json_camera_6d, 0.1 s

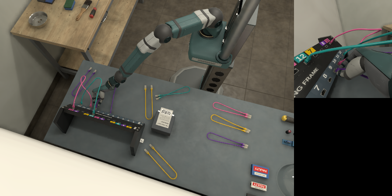R -319 37 1275, -24 94 25, -95 -29 16, 1, tips 14 33 124, 16 54 126, 6 44 69. Base. Camera 2090, -5 -38 -93
{"arm": {"position": [-0.319, 0.037, 1.275], "rotation": [-0.218, 0.199, -0.955, -0.946, -0.285, 0.157], "gripper": 0.001, "thumb": [0.014, 0.033, 0.124], "index": [0.016, 0.054, 0.126], "middle": [0.006, 0.044, 0.069]}, "base": [0.000, 0.000, 0.000]}

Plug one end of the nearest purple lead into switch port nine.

{"arm": {"position": [-0.319, 0.039, 1.272], "rotation": [-0.217, 0.198, -0.956, -0.947, -0.282, 0.157], "gripper": 0.000, "thumb": [0.015, 0.040, 0.123], "index": [0.017, 0.049, 0.125], "middle": [0.007, 0.044, 0.067]}, "base": [0.000, 0.000, 0.000]}
